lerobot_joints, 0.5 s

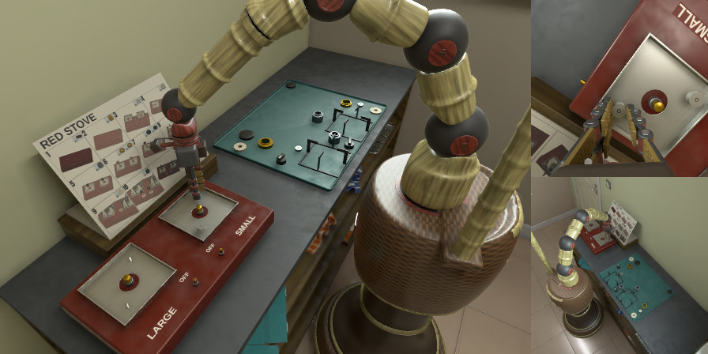R joints -12 27 28 78 0 46 167, 661 133 102, 0 0 -100, -42 91 0, 22. Torso joints 257. Base. Camera 235 768 816, 24 -70 -67, -95 -31 -2
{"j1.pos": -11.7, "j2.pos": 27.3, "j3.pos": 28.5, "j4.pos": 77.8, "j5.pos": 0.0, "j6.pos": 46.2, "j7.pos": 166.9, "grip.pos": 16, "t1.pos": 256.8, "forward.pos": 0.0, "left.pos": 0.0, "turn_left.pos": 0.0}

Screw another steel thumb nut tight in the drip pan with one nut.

{"j1.pos": -11.6, "j2.pos": 29.0, "j3.pos": 25.2, "j4.pos": 79.9, "j5.pos": 0.0, "j6.pos": 45.8, "j7.pos": 170.1, "grip.pos": 28, "t1.pos": 256.8, "forward.pos": 0.2, "left.pos": 0.1, "turn_left.pos": 0.0}
